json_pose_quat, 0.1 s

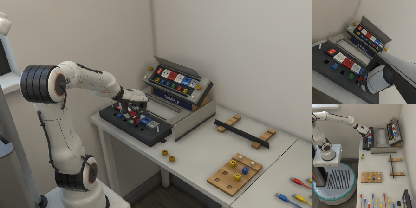R 483 194 84, 7 0 -100, 100 -1 7, 4, tips 21 49 177, 23 85 178, 10 64 89, -14 60 80, -31 59 72. Base. Camera -303 -835 929, 57 64 -52, 71 -70 -8
{"arm": {"position": [0.483, 0.194, 0.084], "rotation": [0.023, 0.710, 0.703, 0.024], "gripper": 0.004, "thumb": [0.021, 0.049, 0.177], "index": [0.023, 0.085, 0.178], "middle": [0.010, 0.064, 0.089], "ring": [-0.014, 0.060, 0.080], "little": [-0.031, 0.059, 0.072]}, "base": [0.000, 0.000, 0.000]}

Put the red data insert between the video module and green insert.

{"arm": {"position": [0.484, 0.194, 0.084], "gripper": 0.000, "thumb": [0.024, 0.066, 0.172], "index": [0.025, 0.068, 0.172], "ring": [-0.014, 0.060, 0.079], "little": [-0.030, 0.059, 0.072]}}
